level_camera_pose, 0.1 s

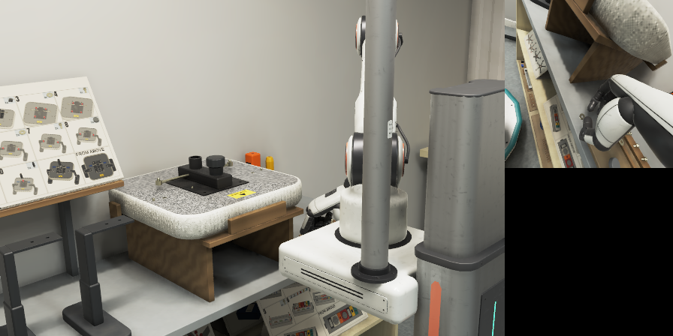R 195 720 1661, -3 100 0, -99 -3 15, 5, tips 24 47 155, 26 86 157, 9 62 105, -14 57 94, -30 56 84. Base. Camera 748, -1 27 96, 100 3 0
R549680665497600500401497515005t500500500i500500500m500500500r500500500l500500500 B500500500

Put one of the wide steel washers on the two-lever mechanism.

R548685665497600501401497515005
